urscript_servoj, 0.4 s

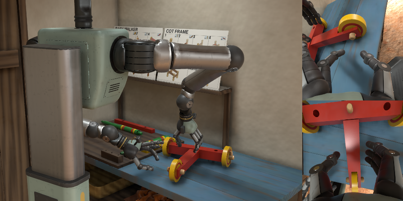R joints 89 43 -120 110 -51 -24 -125, 511 -209 119, 27 4 -96, 10 -99 -1, 65, tips 0 -42 145, 23 41 147, 0 41 147, -23 41 147. L joints 15 32 -78 109 0 -27 79, 345 -119 72, 37 -75 -55, -86 -5 -50, 38, tips 0 29 145, 23 -103 129, 0 -27 147, -23 -103 129. Torso joints 826. Base. Camera -1015 -947 731, 83 51 -23, 53 -85 0
servoj([1.5511, 0.7571, -2.0949, 1.9172, -0.8940, -0.4109, -2.1789]) # right
rq_move(123) # right
set_thumb([0.000, -0.042, 0.145]) # right
set_index([0.023, 0.041, 0.147]) # right
set_middle([0.000, 0.041, 0.147]) # right
set_ring([-0.023, 0.041, 0.147]) # right
servoj([0.2621, 0.5549, -1.3536, 1.9048, -0.0005, -0.4721, 1.3730]) # left
rq_move(177) # left
set_thumb([0.000, 0.029, 0.145]) # left
set_index([0.023, -0.103, 0.129]) # left
set_middle([0.000, -0.027, 0.147]) # left
set_ring([-0.023, -0.103, 0.129]) # left
set_torso([0.826])
set_base([0.000, 0.000, 0.0000])

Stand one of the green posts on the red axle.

servoj([1.6166, 0.7761, -2.0921, 1.9743, -0.9481, -0.3814, -2.1326]) # right
rq_move(121) # right
set_thumb([0.000, -0.043, 0.145]) # right
set_ring([-0.023, 0.040, 0.147]) # right
set_middle([0.000, -0.028, 0.147]) # left
